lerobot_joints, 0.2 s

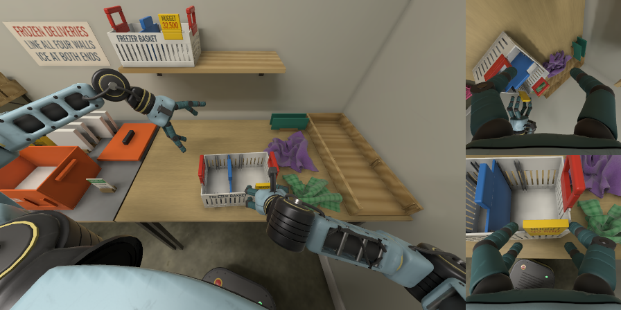R joints 51 24 -78 135 19 -99 158, 383 18 120, 61 23 -75, 37 -93 2, 74, tips 19 -45 131, 19 45 131, -19 44 131, -19 -44 131. L joints 85 95 -75 120 -68 59 6, 464 301 250, 47 -49 -73, 80 -11 59, 79, tips 18 48 131, 19 -47 131, -19 -81 124, -19 80 124. Torso joints 690. Base. Head 20 48. Camera 126 29 568, 62 23 -75, 35 -94 0
{"right_j1.pos": 50.9, "right_j2.pos": 24.5, "right_j3.pos": -78.0, "right_j4.pos": 134.5, "right_j5.pos": 18.7, "right_j6.pos": -98.5, "right_j7.pos": 158.3, "right_grip.pos": 67, "right_thumb_x.pos": 19.0, "right_thumb_y.pos": -45.1, "right_thumb_z.pos": 131.3, "right_index_x.pos": 18.6, "right_index_y.pos": 45.4, "right_index_z.pos": 131.3, "right_middle_x.pos": -18.6, "right_middle_y.pos": 44.1, "right_middle_z.pos": 131.2, "right_ring_x.pos": -18.6, "right_ring_y.pos": -44.2, "right_ring_z.pos": 131.2, "left_j1.pos": 85.4, "left_j2.pos": 94.9, "left_j3.pos": -75.3, "left_j4.pos": 119.9, "left_j5.pos": -68.3, "left_j6.pos": 58.5, "left_j7.pos": 5.7, "left_grip.pos": 71, "left_thumb_x.pos": 18.3, "left_thumb_y.pos": 47.8, "left_thumb_z.pos": 131.3, "left_index_x.pos": 18.6, "left_index_y.pos": -47.4, "left_index_z.pos": 131.5, "left_middle_x.pos": -18.6, "left_middle_y.pos": -80.6, "left_middle_z.pos": 123.9, "left_ring_x.pos": -18.6, "left_ring_y.pos": 80.3, "left_ring_z.pos": 124.2, "t1.pos": 690.1, "forward.pos": 0.0, "left.pos": 0.0, "turn_left.pos": 0.0, "pan.pos": 20.3, "tilt.pos": 48.1}

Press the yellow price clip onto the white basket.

{"right_j1.pos": 50.8, "right_j2.pos": 24.8, "right_j3.pos": -77.8, "right_j4.pos": 135.7, "right_j5.pos": 19.0, "right_j6.pos": -99.2, "right_j7.pos": 158.4, "right_grip.pos": 66, "right_thumb_x.pos": 19.0, "right_thumb_y.pos": -44.9, "right_thumb_z.pos": 131.3, "right_index_x.pos": 18.6, "right_index_y.pos": 44.7, "right_index_z.pos": 131.4, "right_middle_x.pos": -18.6, "right_middle_y.pos": 45.1, "right_middle_z.pos": 131.1, "right_ring_x.pos": -18.6, "right_ring_y.pos": -44.9, "right_ring_z.pos": 131.2, "left_j1.pos": 85.4, "left_j2.pos": 94.9, "left_j3.pos": -75.3, "left_j4.pos": 119.9, "left_j5.pos": -68.3, "left_j6.pos": 58.5, "left_j7.pos": 5.7, "left_grip.pos": 71, "left_thumb_x.pos": 18.3, "left_thumb_y.pos": 47.9, "left_thumb_z.pos": 131.4, "left_index_x.pos": 18.6, "left_index_y.pos": -47.8, "left_index_z.pos": 131.4, "left_middle_x.pos": -18.6, "left_middle_y.pos": -80.5, "left_middle_z.pos": 123.9, "left_ring_x.pos": -18.6, "left_ring_y.pos": 80.6, "left_ring_z.pos": 124.1, "t1.pos": 690.1, "forward.pos": 0.1, "left.pos": 0.0, "turn_left.pos": 0.0, "pan.pos": 20.4, "tilt.pos": 48.2}
